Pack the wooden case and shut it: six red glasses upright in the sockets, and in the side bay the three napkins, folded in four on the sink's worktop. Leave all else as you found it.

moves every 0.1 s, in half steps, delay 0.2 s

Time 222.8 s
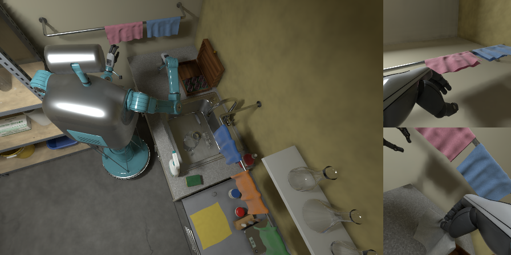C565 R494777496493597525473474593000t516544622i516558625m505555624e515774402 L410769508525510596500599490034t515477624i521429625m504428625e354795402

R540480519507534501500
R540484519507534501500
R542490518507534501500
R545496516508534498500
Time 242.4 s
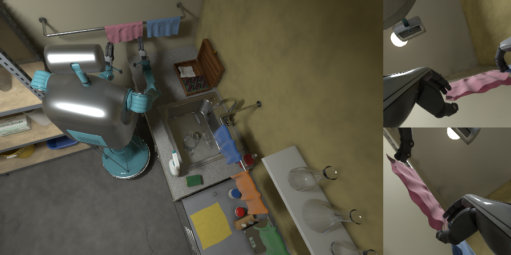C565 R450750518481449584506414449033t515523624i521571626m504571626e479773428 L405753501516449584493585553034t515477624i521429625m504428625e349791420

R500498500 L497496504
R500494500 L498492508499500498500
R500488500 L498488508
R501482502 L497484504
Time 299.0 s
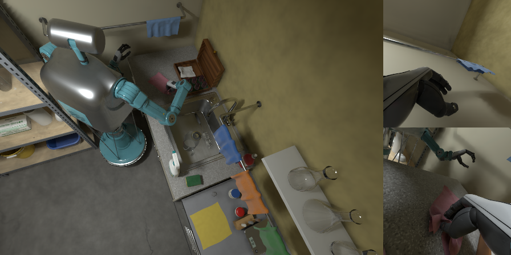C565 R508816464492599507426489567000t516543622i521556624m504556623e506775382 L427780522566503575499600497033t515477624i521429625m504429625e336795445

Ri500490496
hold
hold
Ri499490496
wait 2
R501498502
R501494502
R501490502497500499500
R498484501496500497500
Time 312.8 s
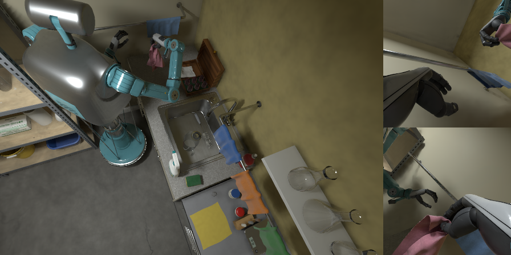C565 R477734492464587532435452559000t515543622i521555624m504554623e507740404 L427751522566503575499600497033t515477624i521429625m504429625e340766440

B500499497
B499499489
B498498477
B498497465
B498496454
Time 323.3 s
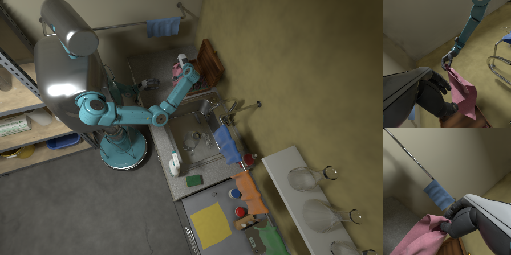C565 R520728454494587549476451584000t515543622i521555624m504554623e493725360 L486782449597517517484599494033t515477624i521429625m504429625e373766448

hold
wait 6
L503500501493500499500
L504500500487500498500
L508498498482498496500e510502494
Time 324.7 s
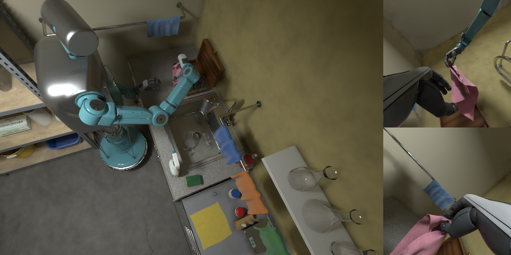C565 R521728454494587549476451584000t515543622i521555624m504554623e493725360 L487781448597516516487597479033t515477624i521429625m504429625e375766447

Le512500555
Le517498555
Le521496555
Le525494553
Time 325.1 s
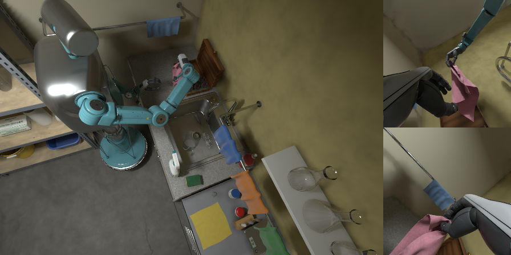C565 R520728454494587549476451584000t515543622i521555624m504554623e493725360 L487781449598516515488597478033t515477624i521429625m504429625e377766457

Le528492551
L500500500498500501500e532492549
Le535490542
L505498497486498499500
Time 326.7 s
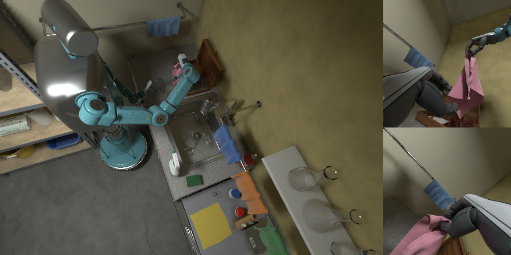C565 R521728454494587548476451584000t515543622i521555624m504554623e493725360 L495779447598512513502564423032t515477624i521430625m504430625e393766459

L527494499469498494500
L523494501474498494500
L520494498479498496500e518496492
L513496499485498497500e516496500
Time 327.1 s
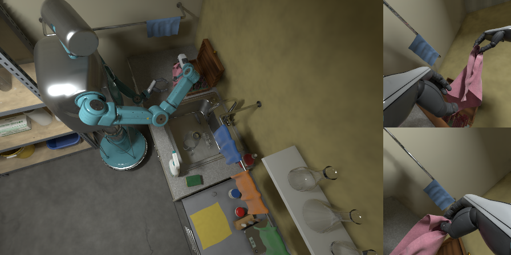C565 R521728454494587548476451584000t515543622i521555624m504554623e493725360 L501777446599510512506544411032t515477624i521430625m504430625e397765454

L509498500487500498500e513496502
Le507498501
hold
L500500500
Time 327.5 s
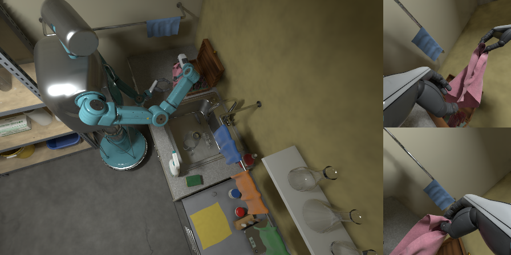C565 R521728454494587549476451584000t515543622i521555624m504554623e493725360 L504776446599509511508534406032t515477624i521430625m504430625e401764453

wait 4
L502500499t501499500i500501500
L507500501500498500500m500501500
L514500501e522496502
L522500502t500499500e528492505
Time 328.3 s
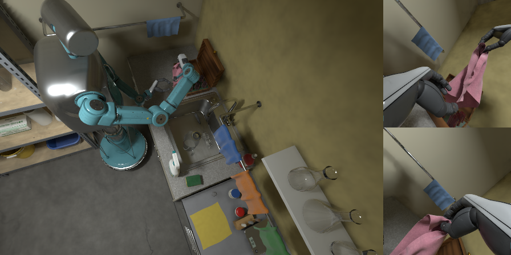C565 R520728454494587549476451584000t515543622i521555624m504554623e492725360 L504776446599509511508534406032t515477624i521430625m504430625e401764453

L524500503e531492506
L526500502e529490502
L524500503e529490502
L523498501e526490502
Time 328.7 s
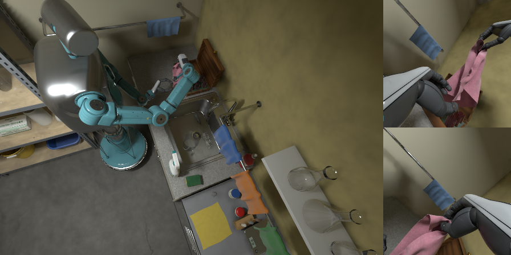C565 R521728454494587548476451584000t515543622i521555624m504554623e493725360 L509777447599509512509534406030t515476624i521431625m504431625e406763454

L519500501e522492502
Le513494502
hold
hold
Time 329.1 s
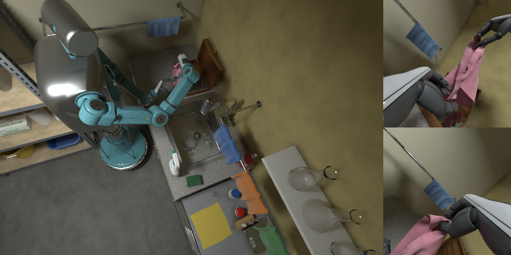C565 R521728454494587548476451584000t515543622i521555624m504554623e493725360 L513776447599509512509534406030t515476624i521431625m504431625e412761454

L500500500t500497500i500503500m500503500
Li500502500m500501500
Lt501490498i500506499m500503499
Lt500497500i500502500m500501500
Lt500492498i500505499m500503499
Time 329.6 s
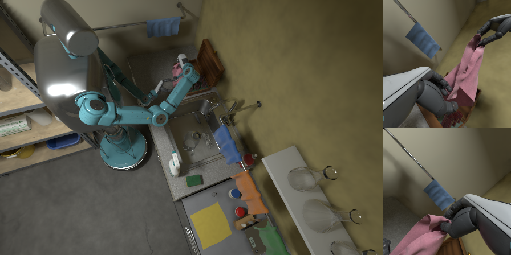C565 R521728454494587549476451584000t515543622i521555624m504554623e492725360 L513776447599509512509534406026t515474624i521433625m504433625e412760454

Lt499501501i500501501m500503501
Lt500496499i500503499m500501500
Lt500502501i500500501m500500501
Lt500498500i500502500m500501500
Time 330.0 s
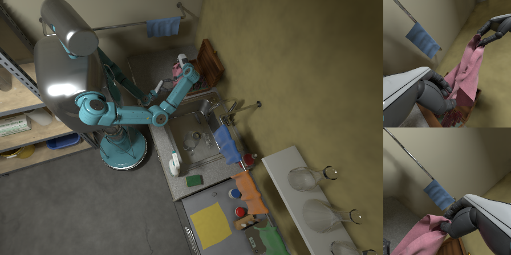C565 R520728454494587549476451584000t515543622i521555624m504554623e492725360 L513776447599509512509534406016t516467623i521437625m504435625e412760454

Lt500493498i500505499m500503499
Lt500499501i500502500m500504500
Lt500496499i500504499m500502499
Lt500503502i500499501m500501501
Lt500498499i500502499m500501499
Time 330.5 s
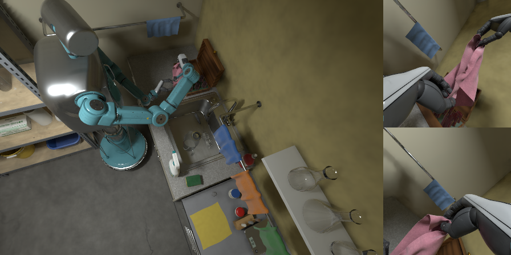C565 R520728454494587549476451584000t515543622i521555624m504554623e492725360 L513776447599509512509534406010t516464623i521441625m504438625e412760454

Lt500501501i500501501m500502501
Lt500499500i500501500m499500500
Lt500494499i500503499m500501500
Lt500499500i500501500m500503500
Lt500496498i500503499m500502499
Lt501491497i500507498m500504499
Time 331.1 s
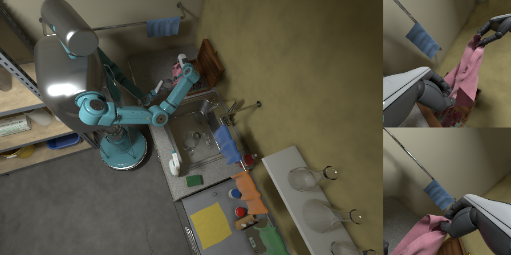C565 R520728454494587549476451584000t515543622i521555624m504554623e492725360 L513776447599509512508534406005t515461624i521444624m504440625e412760454

Lt502483494i499512496m500506498
hold
Li499510496
Lt502487495i499511496m500502499
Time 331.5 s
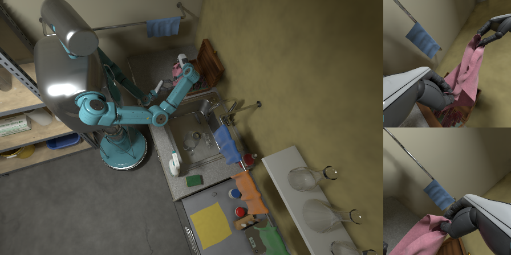C565 R520728454494587549476451584000t515543622i521555624m504554623e492725360 L513776447599509512509534406000t515457622i521446624m504445624e412760454

Li499512496
hold
Li500512495m500502500
Lt503486495i500512495
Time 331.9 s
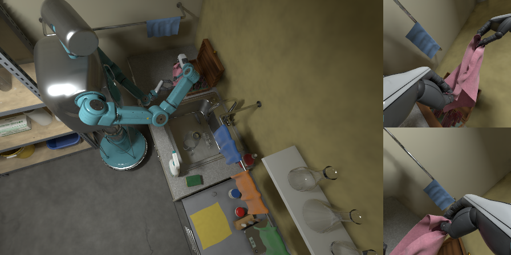C565 R520728454494587549476451584000t515543622i521555624m504554623e492725360 L513776447599509512509534406000t515456622i520446625m504448623e412760454

hold
Li498512495
Li498513495m501502499
Lt503486494
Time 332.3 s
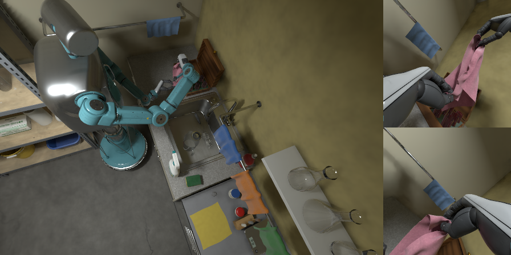C565 R520728454494587549476451584000t515543622i521555624m504554623e492725360 L513776447599509512509534406000t515455622i522446625m504448623e412760454

hold
Lt503486494m500503499
hold
hold
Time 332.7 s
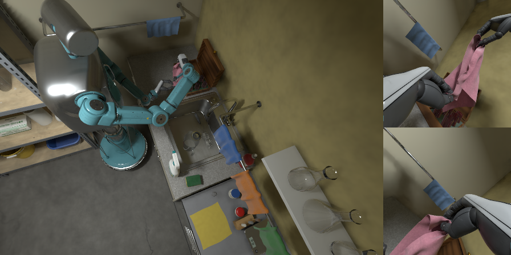C565 R520728454494587549476451584000t515543622i521555624m504554623e492725360 L513776447599509512509534406000t514456623i521446625m505448623e412760454

Li499514494
hold
hold
hold
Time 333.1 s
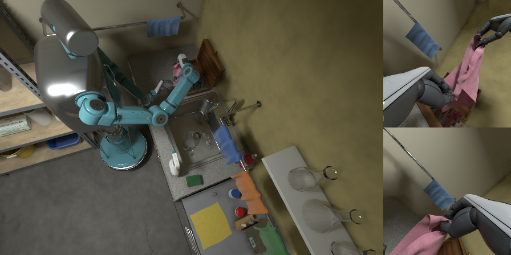C565 R520728454494587549476451584000t515543622i521555624m504554623e492725360 L513776447599509512509534406000t514456623i521446625m504449624e412760454

hold
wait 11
R500502496 L496498505504498500500
R501504490499500498500 L491496509508498502500e497502515
R503504485 L486496512513498502500e497502527
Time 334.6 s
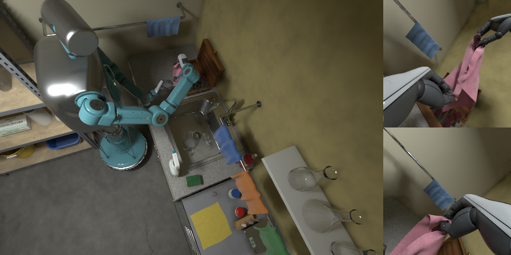C565 R520728454494587549476451584000t515543622i521555624m504554623e492725360 L513776447599509512509534406000t514456623i521446625m504449624e412760454

R504504482496498497500 L482492517517498502500e494502531
R504506477496498497500 L478492522523496504500e488504532
R503508473495498496500 L473488526525496504500e482504533
R503512469495500496500 L473486526530496504500e480504534
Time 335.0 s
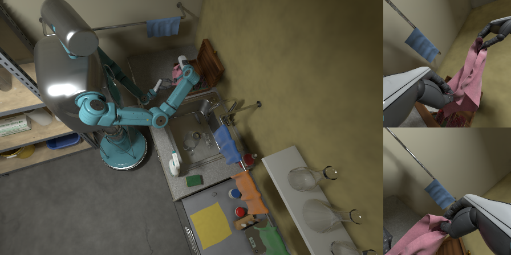C565 R521729451494588547475453585000t515543622i521555624m504554623e493725358 L511775450599509515509542410000t514456623i521446625m504449624e411761459

R504510466495500496500 L475482525532496505500e481502536
R505514463495498496500 L479480521532494508500e485500536
R504514466495498496500 L485476518531494506500
R503512469495498496500 L488474516531496506500
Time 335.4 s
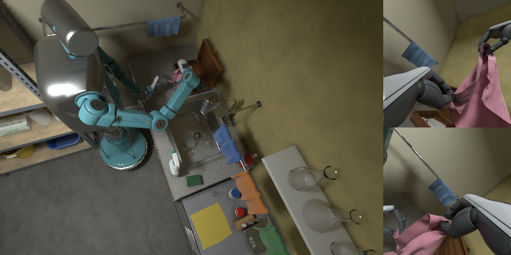C565 R522731445497589545473456586000t515543622i521555624m504554623e493727353 L505772455598509520510561421000t514455623i521446625m504449624e407761466

R502512471495498496500 L488476516528498505500
R503510476496498497500 L489480513524498505500
R503510480496500497500 L490486510519496505500e485500515
R503506485496500497500 L493490508515498503500e489500509
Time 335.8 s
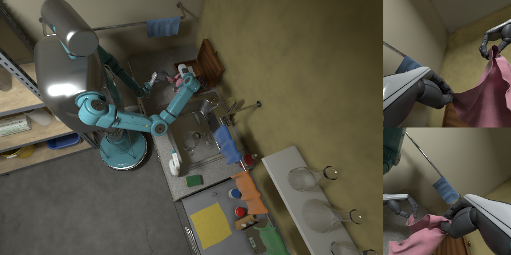C565 R523734438500591542471460587000t515543622i521555624m504554623e493728347 L502767459596509525509577437000t514455623i521447625m504449624e405761473

R500504488 L497492506510500501500
R499502494 L499494503506500499500
hold
L500500500500500500500
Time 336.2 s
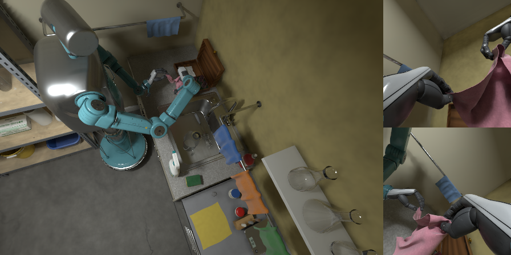C565 R523735434501592540470462588000t515543622i521555624m504554623e493728345 L500765461596509527507584446000t514455623i521447625m504449624e402761476

hold
hold
hold
Le492506490
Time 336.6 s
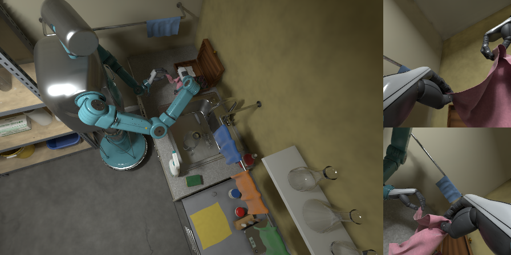C565 R523735434501592540470462588000t515543622i521555624m504554623e493729344 L500764461596508527508584447000t514455623i521447625m504449624e402760476

Le480512477
R500500500 Le473516467
Le471516464
Le474514462
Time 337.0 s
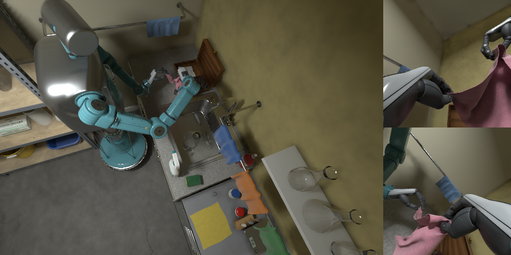C565 R523735434501592540470462588000t515543622i521555624m504554623e493729344 L500764461596509527508584446000t514455623i521447625m504449624e400762474

hold
hold
hold
hold
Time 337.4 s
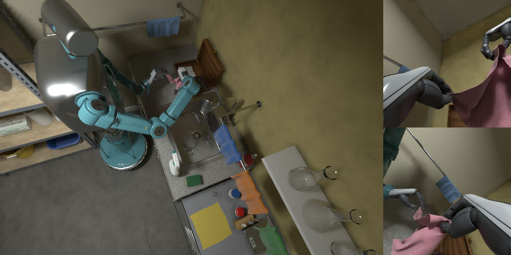C565 R523735434501592540470462588000t515543622i521555624m504554623e493729345 L500764461596509527508584447000t514455623i521447625m504449624e395764468

hold
hold
hold
hold
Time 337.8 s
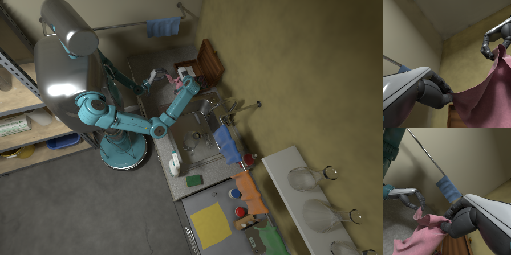C565 R523735434501592540470462588000t515543622i521555624m504554623e493729345 L500764461596509527508584447000t514455623i521447625m504449624e395764468

hold
hold
hold
hold
hold
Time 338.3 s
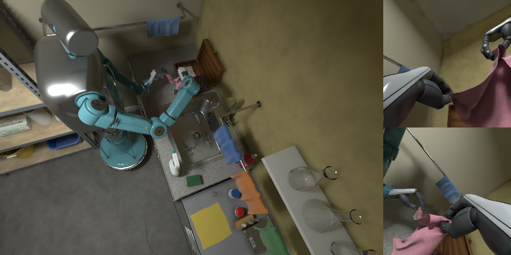C565 R523735434501592540470462588000t515543622i521555624m504554623e493729345 L500764461596508527508584447000t514455623i521447625m504449624e395764468

hold
R497504499499500498500 L498498501504498503500
R496510497 L497496502505496504500
R495514498499500498500 L494492506507496505500
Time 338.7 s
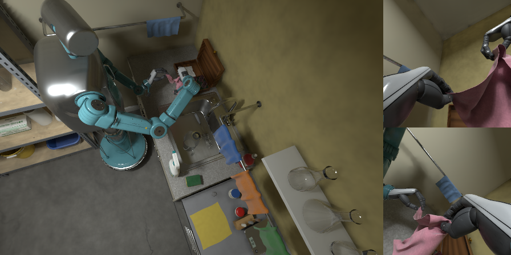C565 R523735434501592540470462588000t515543622i521555624m504554623e493729344 L500764461596509527508584447000t514455623i521447625m504449624e395764468

R492518498499500498500 L492490507510496506500
R490520499498498497500 L491488509514494508500
R489524497 L490486510514492508500
R486526496498498497500 L489486509514492508500
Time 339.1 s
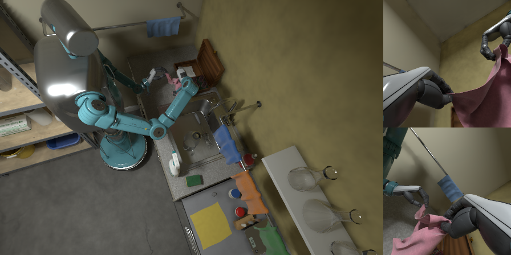C565 R522739434502592539469464588000t515543622i521555624m504554623e492730343 L499763462594511531506588453000t514455622i521447625m504449624e394764469

R486526496498500497500 L489486509515494510500
R489526497496500497500 L490486510515494510500
R489526497496500497500 L490488510514492508500
R489526497498498497500 L491488509514492508500
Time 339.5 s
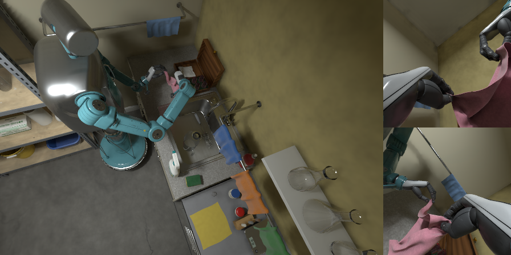C565 R519744433504593537468466588000t515543622i521555624m504554623e490733342 L497760465592514537501593462000t514455622i521447625m504449624e390764470

R488526495498498497500 L490486508514494508500
R486526496 L489486509515494510500
R487526498498500497500 L490486510515492510500
R487526498496500497500 L490486510514492508500
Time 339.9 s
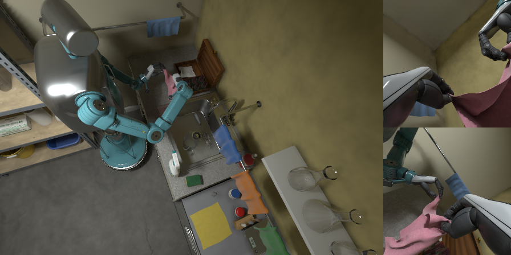C565 R517750432506593536466468589000t515543622i521555624m504554623e488736340 L494757467589516543497596472000t514455622i521447625m504449624e387764472

R489524497496498497500 L491486509514494508500
R491522496498498497500 L490488508514494508500
R491520496 L490490508512494509500
R492516498499500498500 L492492507511494508500
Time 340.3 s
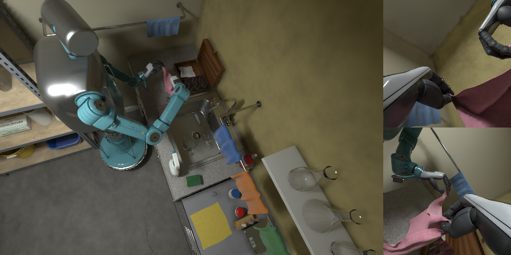C565 R514755431508594534465471589000t515543622i521555624m504554623e486738338 L492754469585517550491598482000t514455622i521447625m504449624e384764473

R495514498 L494492506509494504500
R495512498499500498500 L496494505506496503500
R497508499 L497496504504498503500
R497504499
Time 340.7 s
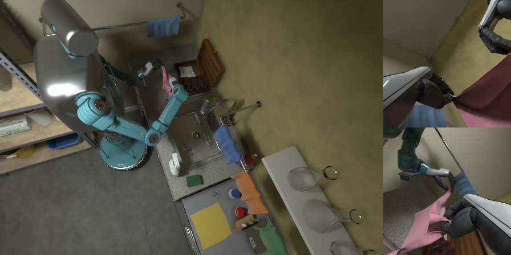C565 R513758431509594533464472589000t515543622i521555624m504554623e484740337 L490753471582517555487599488000t514455622i521447625m504449624e382764474

hold
L500500500
hold
L500500500501500502500
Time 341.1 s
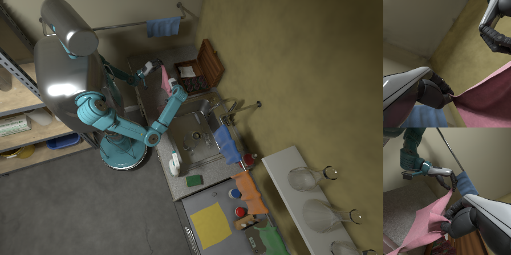C565 R512759431509594533464472589000t515543622i521555624m504554623e484740337 L490752471582517555486599490000t514455622i521447625m504449624e382764474

hold
hold
L500500500
hold
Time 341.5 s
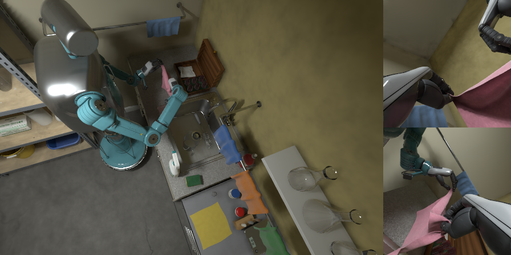C565 R512759431509594533464472589000t515543622i521555624m504554623e484740337 L490752471581518555486598490000t514455622i521447625m504449624e382764474

hold
hold
R498504501497500499500 L497502499
R497510502 L496504500498502501500
R493514504 L494506501
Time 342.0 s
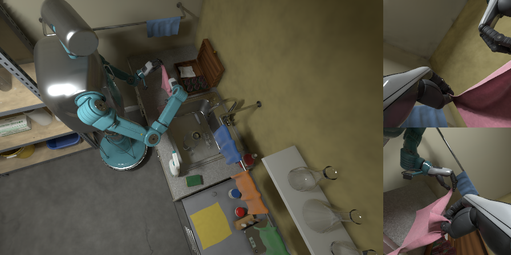C565 R512759431509594533464472589000t515543622i521555624m504554623e484740337 L490752471581518555486598490000t514455622i521447625m504449624e382764474

R490518503 L492508502498502501500
R490522503499500498500 L491510500499502503500
R489526504497500499500 L490510499499504503500
R487526505 L490512499
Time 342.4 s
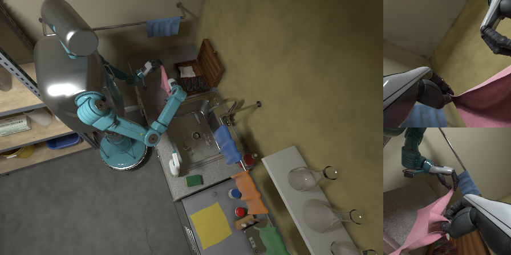C565 R511762431510594532464473589000t515543622i521555624m504554623e483741337 L489753471582519554485598489000t514455622i521447625m504449624e380764475

R487526505497500499500 L489512501498502501500
R489524504 L491510500497502504500
R490522503 L491508500
R490520503 L494508501498502501500
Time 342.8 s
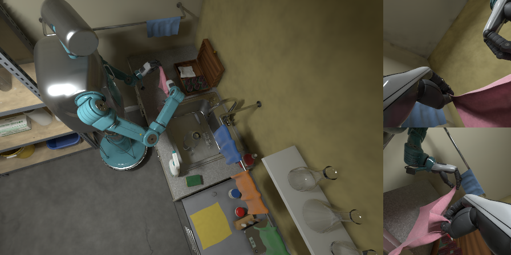C565 R509768432510595530464475590000t515543622i521555624m504554623e481743337 L487756471583520552483598489000t514455622i521447625m504449624e378763476

R492516502497500499500 L494508501
R494512501 L496506500499502503500
R497508502 L496504500
hold
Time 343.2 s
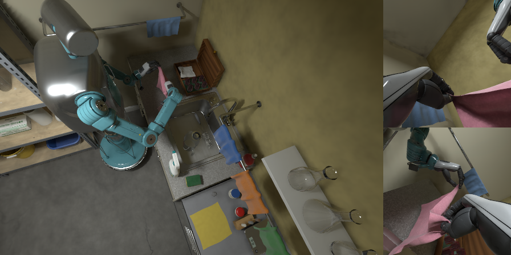C565 R507772433511595530464476590000t515543622i521555624m504554623e480745337 L485758471583522551482598488000t514455622i521447625m504449624e376763477

hold
R500500500
hold
hold
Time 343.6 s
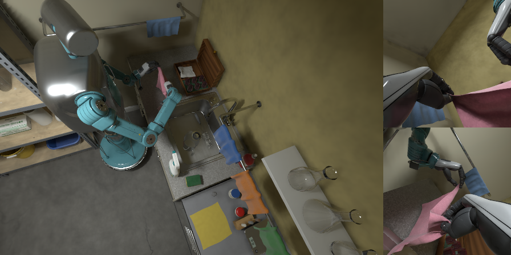C565 R506773433511595529464477590000t515543622i521555624m504554623e479745337 L485758471583523550481597488000t514455622i521447625m504449624e375763477

R501504502 L504502503
R503506505 L507504505
R504510507 L512506509
R507514508 L516508512498502501500
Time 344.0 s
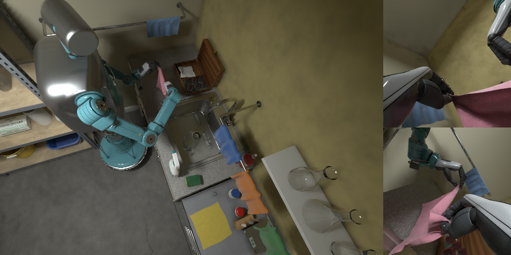C565 R506773433511595529464477590000t515543622i521555624m504554623e479745337 L485758471583523550481597488000t514455622i521447625m504449624e375763477

R507518508 L517512511
R509520509501500502500 L517518511498500501500
R509522509 L517520509
R513520507502500499500 L517520509497500504500
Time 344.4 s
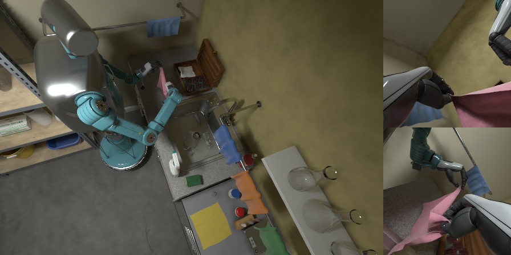C565 R508777435511595529464476590000t515543622i521555624m504554623e479746339 L489761474584524549480597487000t514455622i521447625m504449624e378763478

R514520508 L517518509
R516518507501500497500 L517518511497500504500
R516518507 L519520510496500505500
R518516508 L521518509497500506500
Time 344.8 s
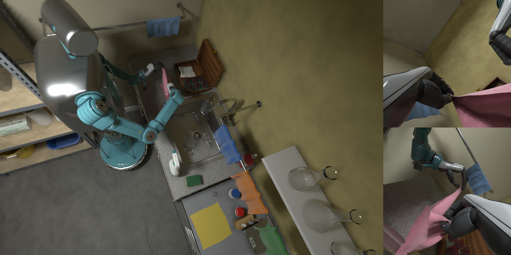C565 R510781437511595530464475590000t515543622i521555624m504554623e479746342 L492765475583526549479597486000t514455622i521447625m504449624e381763477

R520514507501502497500 L522514506497500506500
R521514509 L523514508497500506500e518498504
R520514507 L521514509496500505500
R521512509501500497500 L522514511496500505500
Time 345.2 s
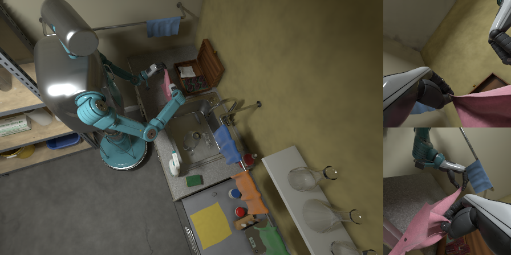C565 R514784438512594530464476590000t515543622i521555624m504554623e479746345 L497769477582530549475595483000t514455622i521447625m504449624e384763476

R520514507500500496500 L521514509497500506500
R518514508 L523514508497500506500
R518516508 L522516506496500505500
R518516508500502496500 L521518509496500505500
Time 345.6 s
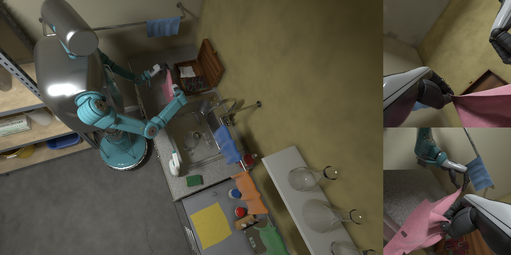C565 R519787440514594530463476590000t515543622i521555624m504554623e480745349 L501772479581535548471594481000t514455622i521447625m504449624e388763477

R517518506 L519518510497502506500
R515516506498500497500 L518518508497500506500
R515514506 L517518506497500506500
R515514506499500498500 L517516506
